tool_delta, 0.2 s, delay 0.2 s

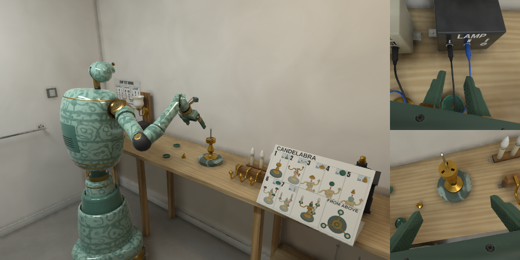R -2 420 1400, 39 77 50, 78 1 -62, 110. L -615 608 2099, 49 81 32, 55 -1 -84, 31. Base. Camera 726, 0 31 95, 100 1 0

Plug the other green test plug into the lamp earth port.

R500500500 L478501471479501530500 B500500500
